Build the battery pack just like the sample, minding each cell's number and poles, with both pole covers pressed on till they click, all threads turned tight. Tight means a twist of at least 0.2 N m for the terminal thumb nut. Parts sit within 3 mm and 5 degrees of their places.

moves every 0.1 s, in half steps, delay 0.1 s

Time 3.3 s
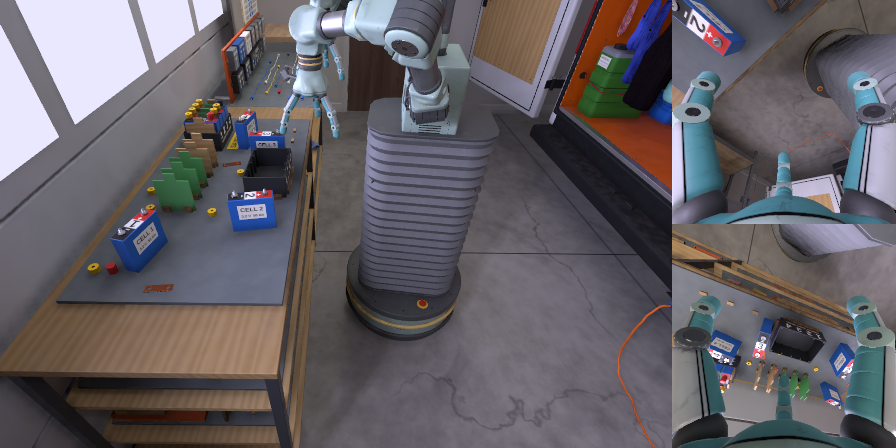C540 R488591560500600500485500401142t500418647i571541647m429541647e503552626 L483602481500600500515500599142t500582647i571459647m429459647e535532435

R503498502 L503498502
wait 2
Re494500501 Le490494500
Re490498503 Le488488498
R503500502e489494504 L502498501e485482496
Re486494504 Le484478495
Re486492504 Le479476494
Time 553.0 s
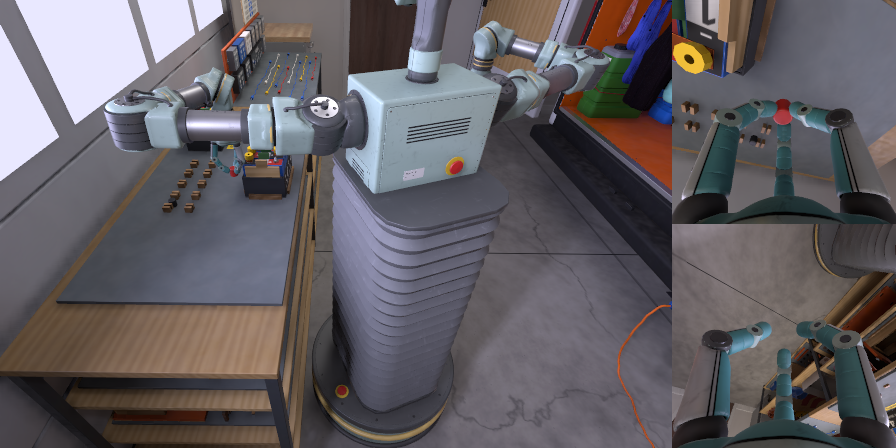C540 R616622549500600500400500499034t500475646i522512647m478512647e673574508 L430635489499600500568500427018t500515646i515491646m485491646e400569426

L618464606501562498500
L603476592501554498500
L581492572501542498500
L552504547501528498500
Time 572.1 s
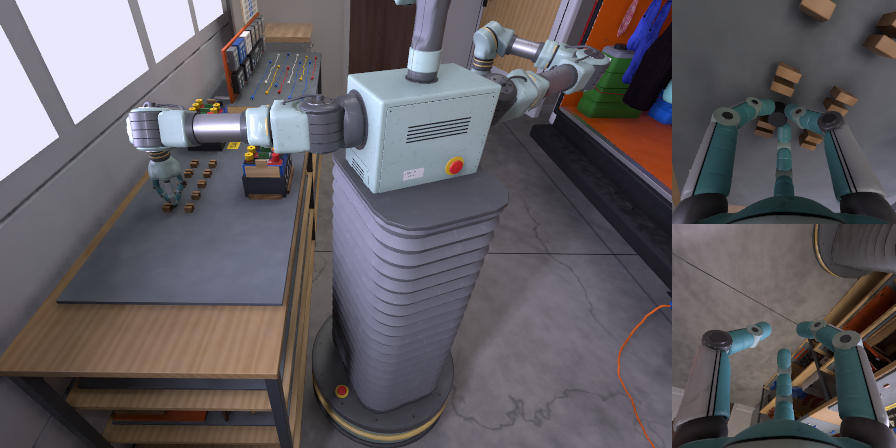C540 R616622549500600500400500499034t500475646i522512647m478512647e673574508 L367670490500600500562500578018t500508648i518490647m481489647e400584434

Lt500496497i493504497m507504497
Lt500494495i488507494m512507494
Lt500492495i488507494m513508494
Lt500493496m512507494
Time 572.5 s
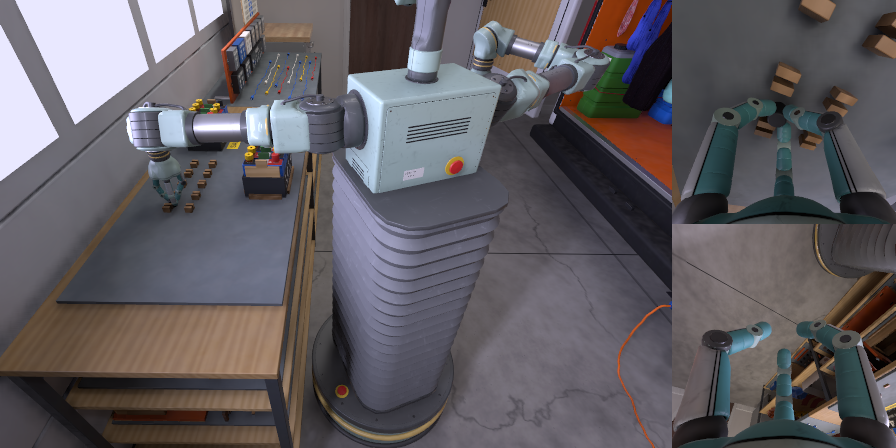C540 R616622549500600500400500499034t500475646i522512647m478512647e673574508 L367670490500600500562500578015t500507646i517491646m483491646e400584434

Li489505495m512506495
hold
Lm512505495
hold
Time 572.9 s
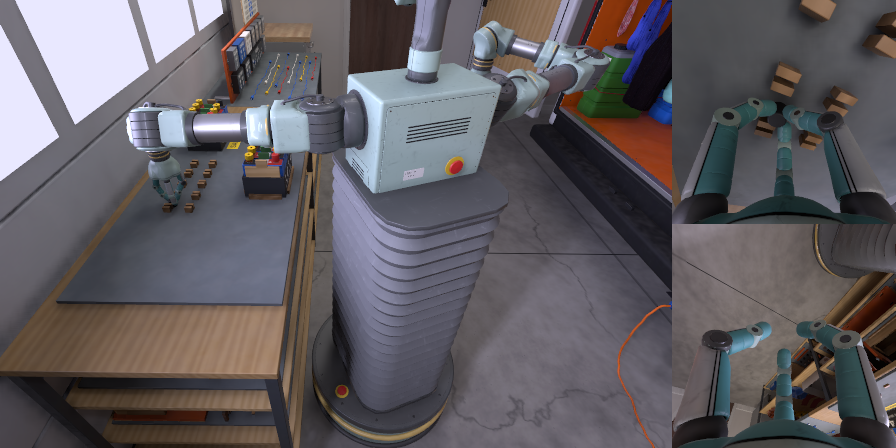C540 R616622549500600500400500499034t500475646i522512647m478512647e673574508 L367670490500600500562500578014t500507646i517491646m483491646e400584434

hold
L501494498
L501490498
L501482498
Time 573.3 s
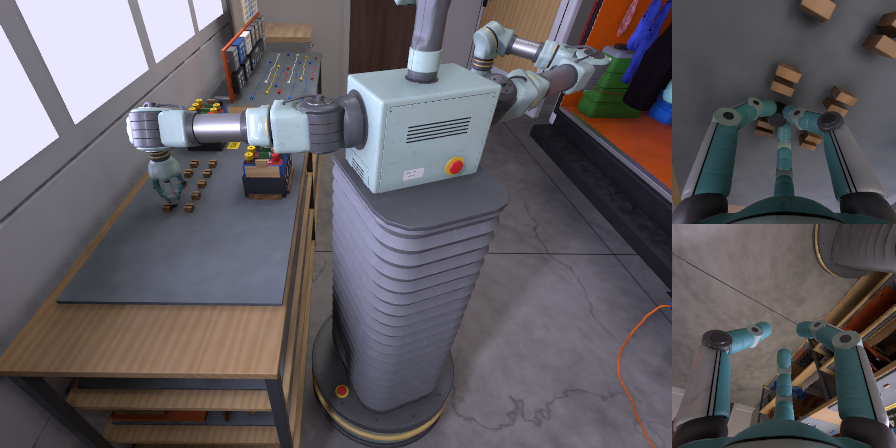C540 R616622549500600500400500499034t500475646i522512647m478512647e673574508 L367670490500600500562500578014t500507646i517491646m483491646e400584434

L501474498
L501458498e499478494
L501442498
L503410500
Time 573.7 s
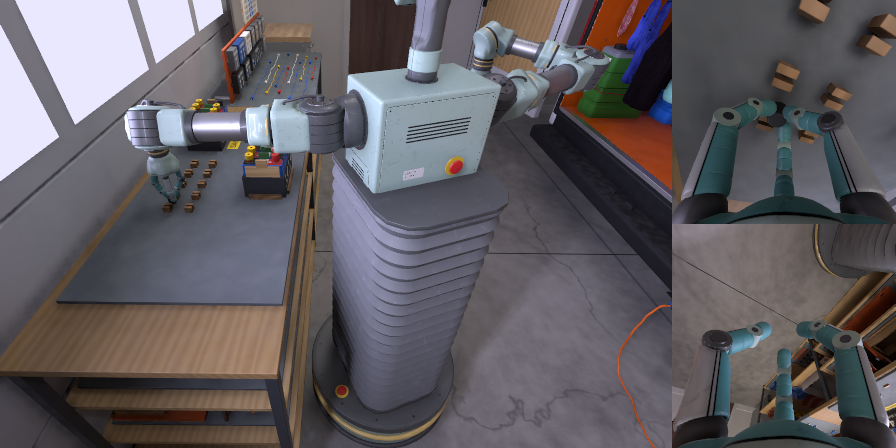C540 R616622549500600500400500499034t500475646i522512647m478512647e673574508 L367665490500600500562500578014t500507646i517491646m483491646e399582432

L506382499500502500500
L521358509500508500500
L538350520500516500500
L569364539500530500500
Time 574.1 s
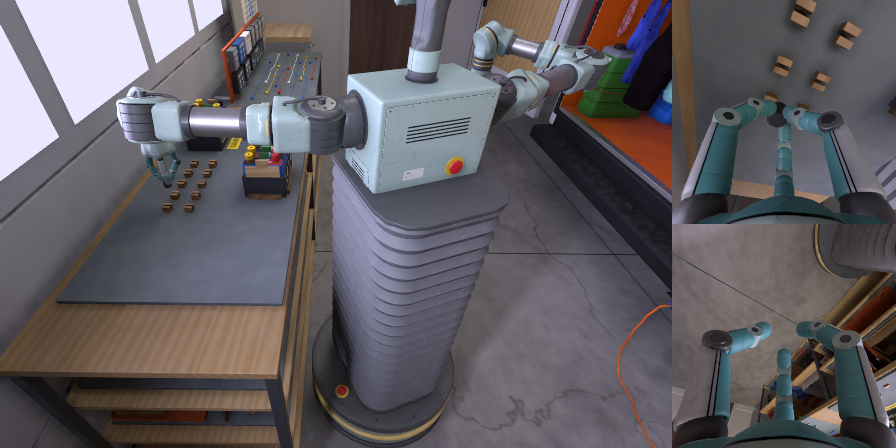C540 R616622549500600500400500499034t500475646i522512647m478512647e673574508 L369646492500600500565500576014t500507646i517491646m483491646e399575429

L596388556499542502500
L621424570499552502500t500494497i488505495m513505494
L634454578499558502500
L643478583498562499500e509470569
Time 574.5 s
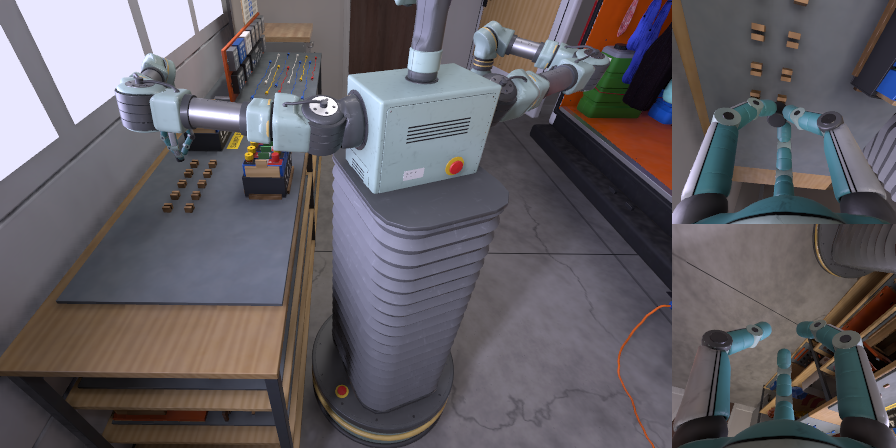C540 R616622549500600500400500499034t500475646i522512647m478512647e673574508 L385631502499600500582501558014t500507646i517491646m483490646e400569432

L647490585498564499500
L647496585500564497500
L647498585501564498500
L647498585501564498500
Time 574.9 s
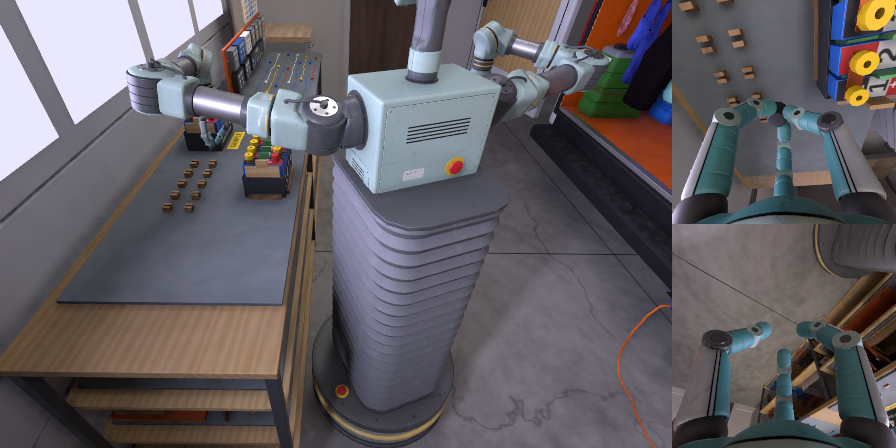C540 R617622549500600500400500499034t500475646i522512647m478512647e673574508 L408630516499600500597501526014t500507646i517491646m483490646e402565445

L649498585501564498500
L648498587500564500500
L647498585500564500500
L642500582501562498500
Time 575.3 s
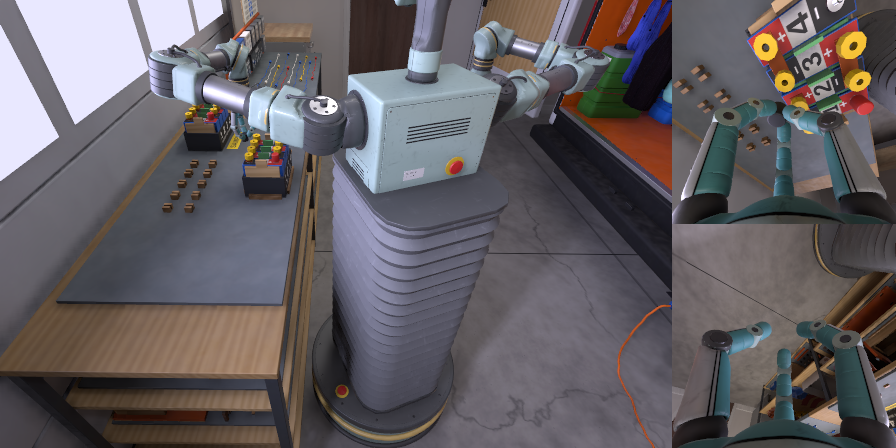C540 R617622549500600500400500499034t500475646i522512647m478512647e673574508 L432630530499600500600501491014t500507646i517491646m483490646e408562464

L631500576501556498500
L607504562501546498500
L581504546501536498500
L547508524
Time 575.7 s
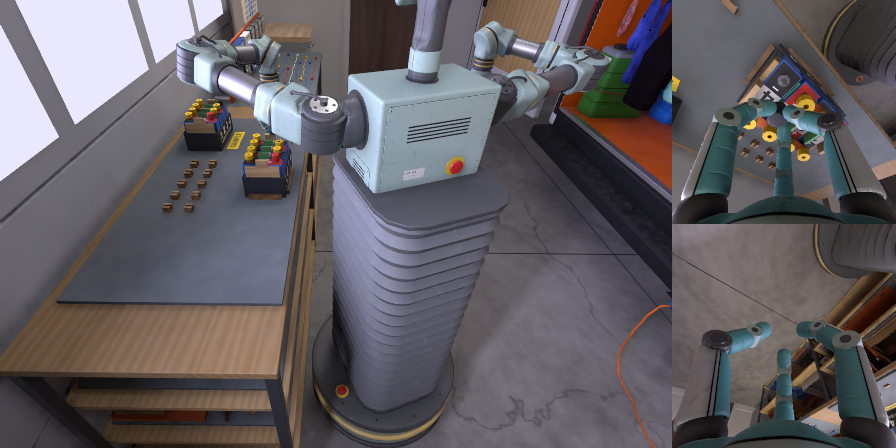C540 R617622550500600500400500499034t500475646i522512647m478512647e673574508 L450631541500600500593500464014t500507646i517491646m483490646e417562479

L523508510t500495498m513504494
L507508501
L501506498
hold
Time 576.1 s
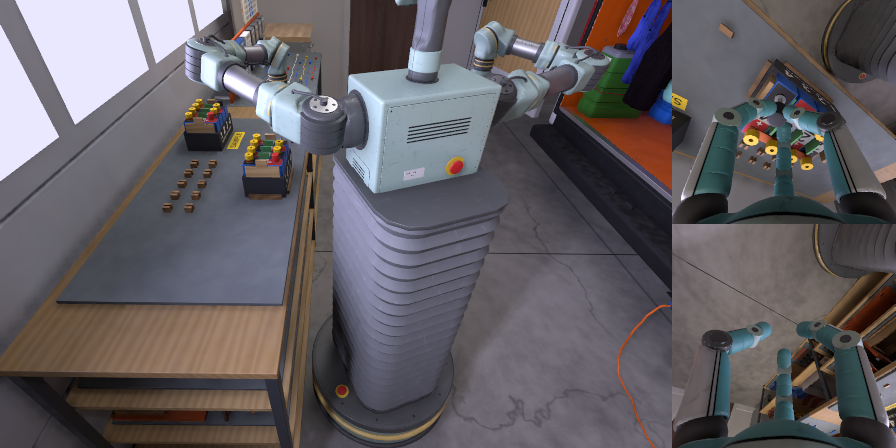C540 R617622549500600500400500499034t500475646i522512647m478512647e673574508 L453633542500600500592500460015t500507646i517491646m483490646e419562481

Li487504494m513505494
hold
hold
hold
